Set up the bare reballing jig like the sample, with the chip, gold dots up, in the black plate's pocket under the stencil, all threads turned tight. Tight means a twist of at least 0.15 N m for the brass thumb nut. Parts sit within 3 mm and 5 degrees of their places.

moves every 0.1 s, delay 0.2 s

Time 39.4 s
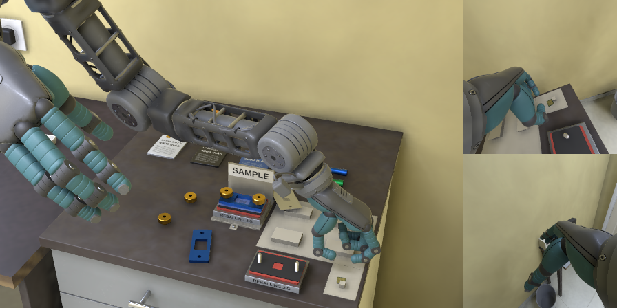C533 R468581369568572511526490404096t515488623i521606624m504606625r487607622e356572337 L541683448497599486402500519012t517473606i518434608m506457574r490460566e452645522

hold
hold
hold
L499505497
L498510494
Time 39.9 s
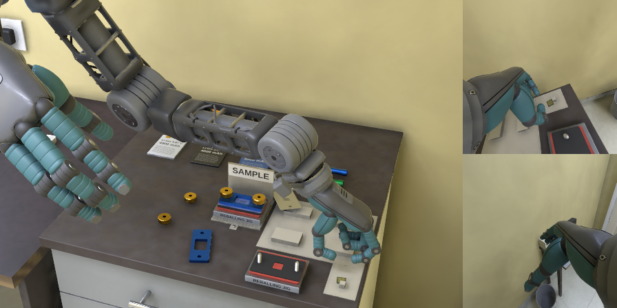C533 R468581369568572511526490404096t515488623i521606624m504606625r487607622e356572337 L541683448497599486402500519012t517473606i518434608m506457574r490460566e452645522

L498515491
L499516492
L499515495
L499512498
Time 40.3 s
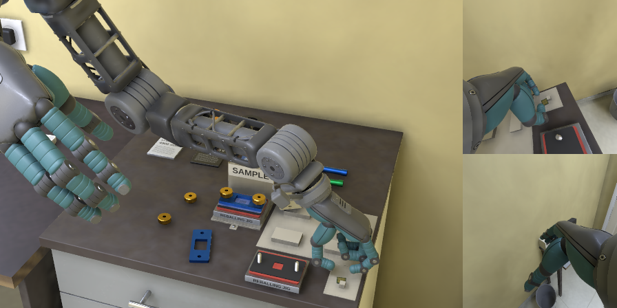C533 R468581369568572511526490404096t515488623i521606624m504606625r487607622e356572337 L540687446497599486402500519012t517473606i518434608m506457574r490460566e451646521

L500507500
hold
hold
Lt500499500i499499500
Lt500495500i500505500
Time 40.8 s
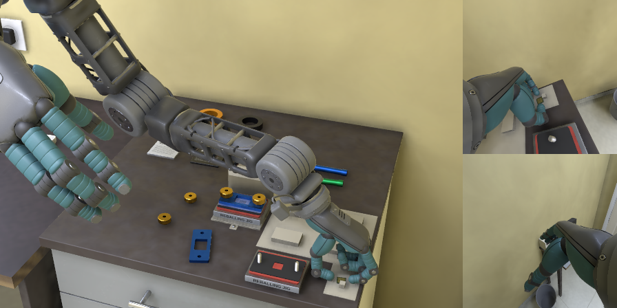C533 R468581369568572511526490404096t515488623i521606624m504606625r487607622e356572337 L540691445497599486402500519012t517473606i518435608m506457574r490460566e451646519

hold
L500503501
Lt500497500i500504500
hold
L499501501
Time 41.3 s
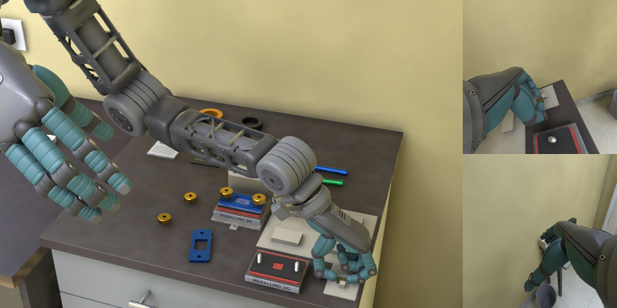C533 R468581369568572511526490404096t515488623i521606624m504606625r487607622e356572337 L540691445497599486402500519006t517468606i518439607m506457574r490460566e451646519

L499499501t500502500i500501500
L499495501t500499499i500503499m500500499r500500498
L499491500t501497498i501504498m500500497r500500497
L500489500
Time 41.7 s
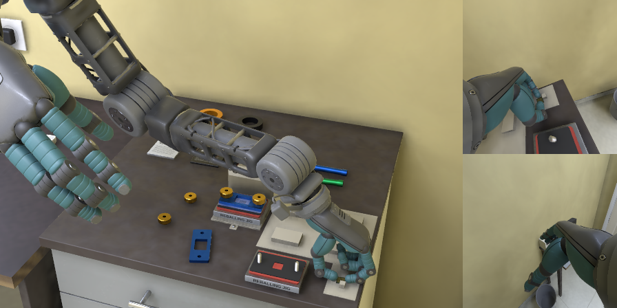C533 R468581369568572511526490404096t515488623i521606624m504606625r487607622e356572337 L540691445497599486402500519004t517468606i518441608m506457574r490460566e451646519

L501489500t500498501i500499501m500500502r500500502
L500490500t500500501i500500501m500500502r500500502
L500491500t499499502i499498502m500500503r500500502
Lt500499500i500502500m500499500
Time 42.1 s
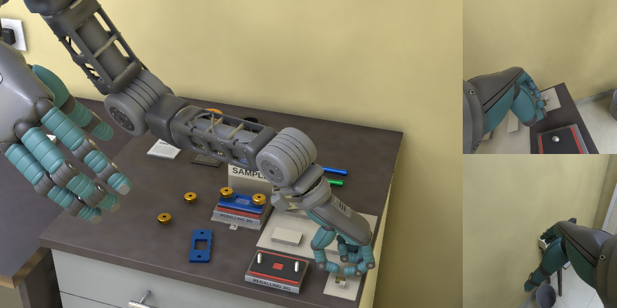C533 R468581369568572511526490404096t515488623i521606624m504606625r487607622e356572337 L540687445497599486402500519000t518465605i519443607m506457573r490460565e451646520

L500498500t500499500i500499500m500499501
hold
Lm500500501
Lt500504500i499496500
L500497505t500509502i499492500
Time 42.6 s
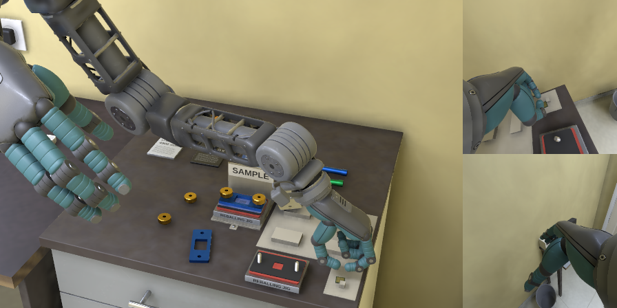C533 R468581369568572511526490404096t515488623i521606624m504606625r487607622e356572337 L540685445497599486402500519000t518464606i519442608m506456574r490460566e451646520

L501493512
L501493512t499505501i499495500
Lt500501499
Lt500500499
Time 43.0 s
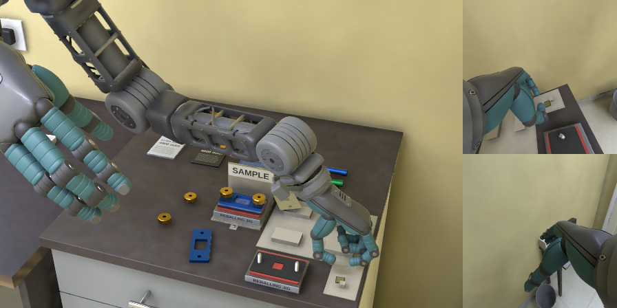C533 R468581369568572511526490404096t515488623i521606624m504606625r487607622e356572337 L540683448497599486402500519011t518472608i518435608m506456575r490460566e451646521

L500500499
hold
hold
hold
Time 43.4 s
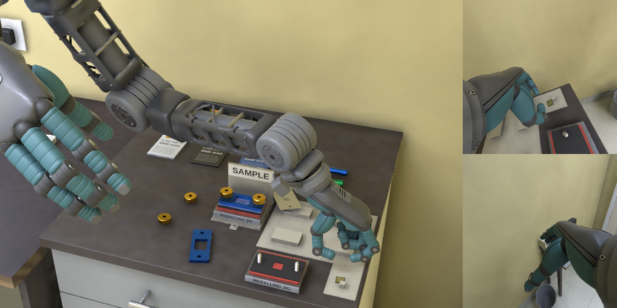C533 R468581369568572511526490404096t515488623i521606624m504606625r487607622e356572337 L540683449497599486402500519012t517472607i517434608m506456574r490460566e451646523

L500505497499501500500
L499510494
L498516492500502500500
L499518492
L500517495
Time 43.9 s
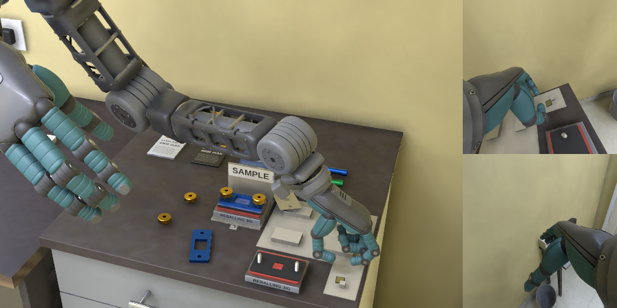C533 R468581369568572511526490404096t515488623i521606624m504606625r487607622e356572337 L540685448497599486402500520012t517472607i517434608m506456574r490460566e451646522

L500513498
hold
hold
Lt500495500i501505500
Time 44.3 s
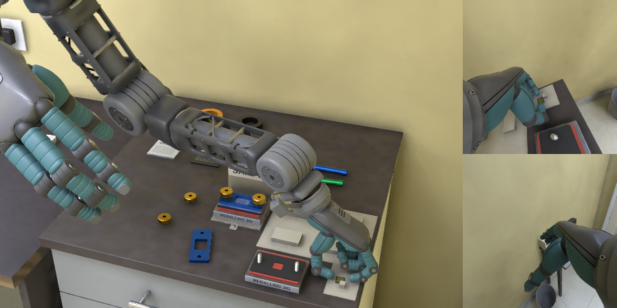C533 R468581369568572511526490404096t515488623i521606624m504606625r487607622e356572337 L540691445497599486402500522012t517472606i517434608m506456575r490460566e450646520

hold
hold
Li500505500
hold
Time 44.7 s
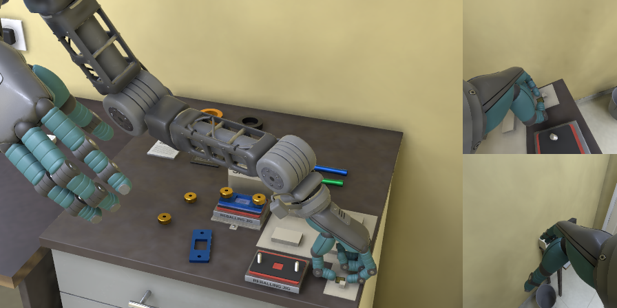C533 R468581369568572511526490404096t515488623i521606624m504606625r487607622e356572337 L540691445497599486402500522006t518468606i518438607m506456574r490460566e450646520

Lt500499500
Lt500502500i500501500
L499503501500500500500t500499499i500502499m500500498r500500499
Lt500498499i500503499m500500497r500500497
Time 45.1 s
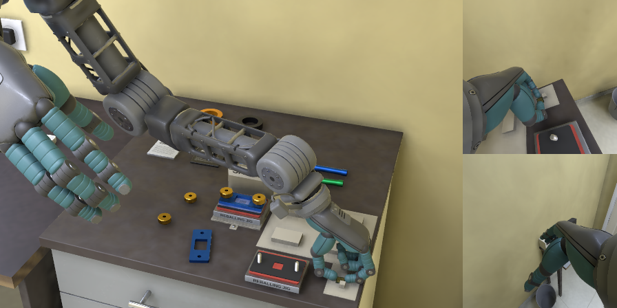C533 R468581369568572511526490404096t515488623i521606624m504606625r487607622e356572337 L540691445497599486402500522004t518467606i518441608m506456574r490460566e450646520

Lt500497499i500504499m500500497
Lt500497499i501504499m500500497r500500497
Lm500500497r500500497
Lm500500497
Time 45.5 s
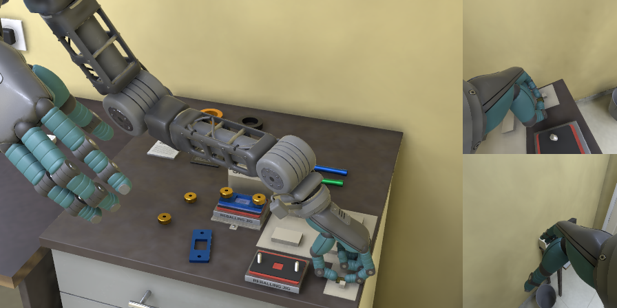C533 R468581369568572511526490404096t515488623i521606624m504606625r487607622e356572337 L540691445497599486402501522003t518467606i518441608m506456571r490460563e450646520

Lm500500497r500500497
L499501500
L499500500m500500497r500499498
L499499500
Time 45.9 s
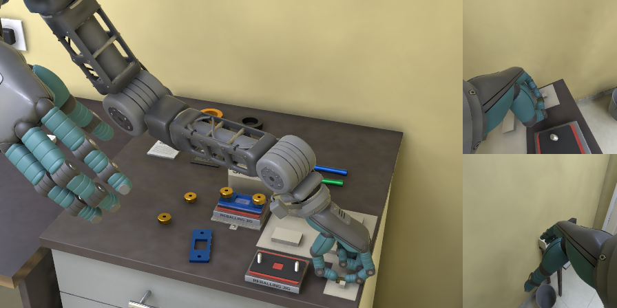C533 R468581369568572511526490404096t515488623i521606624m504606625r487607622e356572337 L540691445497599486402501522003t518467606i519441608m506456568r490460560e450646520

L500497501
L500495502i500504498m500499499r500499499
L501493503
L501491503
